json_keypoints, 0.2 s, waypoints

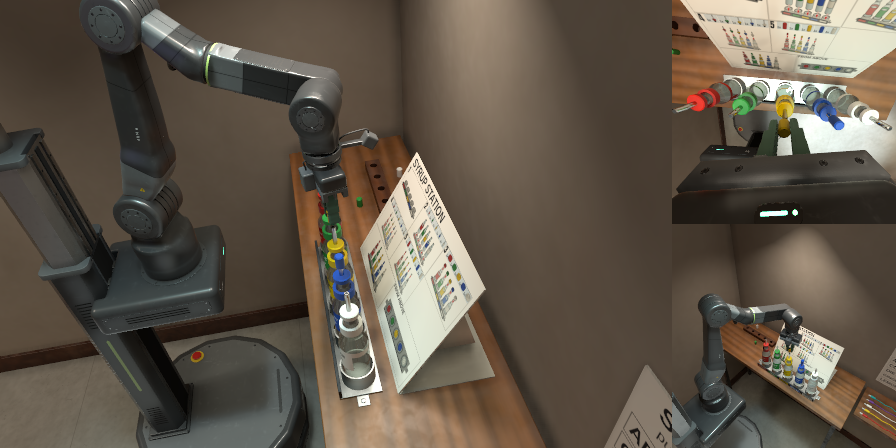R 460 -213 283, 0 0 -100, 16 -99 0, 16. Base. Camera 425 -963 892, 4 76 -65, 98 -15 -11
{"arm": {"points": [459.7, -213.4, 402.8, 457.2, -195.2, 282.9, 463.1, -230.8, 282.8]}, "base": [0.0, 0.0, 0.000]}

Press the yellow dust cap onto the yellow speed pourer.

{"arm": {"points": [459.7, -213.2, 399.3, 458.6, -202.8, 279.3, 461.9, -222.8, 279.3]}}
